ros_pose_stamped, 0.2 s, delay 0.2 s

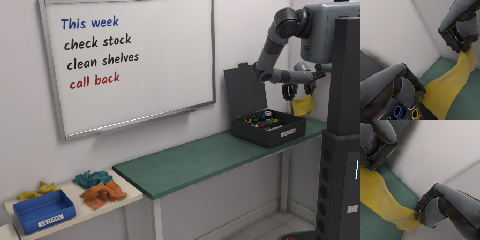R 623 -183 179, 6 -6 -100, 86 51 2, 0, tips 16 37 123, 24 52 125, 6 50 126, -13 48 121. L 546 -27 179, 3 -2 -100, -97 -23 -2, 0, tips 16 -41 121, 23 -47 124, 6 -45 123, -13 -48 121. Base. Camera -1426 887 740, 95 -12 -30, -14 -99 -5
right_pose: {position: {x: 0.6227, y: -0.1828, z: 0.1795}, orientation: {x: 0.494, y: 0.868, z: -0.013, w: 0.042}}
right_gripper: {position: 0.0000}
right_thumb: {thumb_x: 0.0164, thumb_y: 0.0370, thumb_z: 0.1232}
right_index: {index_x: 0.0239, index_y: 0.0519, index_z: 0.1249}
right_middle: {middle_x: 0.0056, middle_y: 0.0498, middle_z: 0.1256}
right_ring: {ring_x: -0.0126, ring_y: 0.0477, ring_z: 0.1209}
left_pose: {position: {x: 0.5458, y: -0.0274, z: 0.1794}, orientation: {x: -0.785, y: 0.620, z: -0.017, w: 0.001}}
left_gripper: {position: 0.0000}
left_thumb: {thumb_x: 0.0155, thumb_y: -0.0414, thumb_z: 0.1214}
left_index: {index_x: 0.0235, index_y: -0.0474, index_z: 0.1239}
left_middle: {middle_x: 0.0056, middle_y: -0.0452, middle_z: 0.1234}
left_ring: {ring_x: -0.0126, ring_y: -0.0479, ring_z: 0.1213}
base: {forward: 0.0000, left: 0.0000, turn_left: 0.000}

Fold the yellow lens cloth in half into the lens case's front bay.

right_pose: {position: {x: 0.6191, y: -0.1823, z: 0.2133}, orientation: {x: 0.494, y: 0.868, z: -0.013, w: 0.042}}
right_thumb: {thumb_x: 0.0217, thumb_y: 0.0719, thumb_z: 0.1051}
right_index: {index_x: 0.0219, index_y: 0.0297, index_z: 0.1137}
right_middle: {middle_x: 0.0056, middle_y: 0.0368, middle_z: 0.1185}
right_ring: {ring_x: -0.0131, ring_y: 0.0482, ring_z: 0.1208}
left_pose: {position: {x: 0.5406, y: -0.0236, z: 0.2124}, orientation: {x: -0.785, y: 0.619, z: -0.017, w: 0.001}}
left_thumb: {thumb_x: 0.0218, thumb_y: -0.0703, thumb_z: 0.1063}
left_index: {index_x: 0.0214, index_y: -0.0268, index_z: 0.1132}
left_middle: {middle_x: 0.0056, middle_y: -0.0367, middle_z: 0.1183}
left_ring: {ring_x: -0.0122, ring_y: -0.0487, ring_z: 0.1213}
